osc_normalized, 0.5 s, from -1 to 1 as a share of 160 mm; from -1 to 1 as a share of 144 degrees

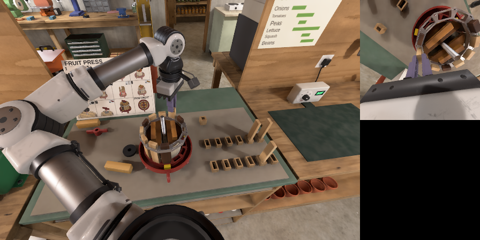R 671 -39 1103, 0 1 -100, -86 50 0, 11. Base. Camera 250 -11 1469, 69 -10 -72, -14 -99 0

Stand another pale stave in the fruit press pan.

[0.001, 0.000, -0.162, 0.000, 0.000, 0.000, 1.00, 0.000, 0.000, 0.000]
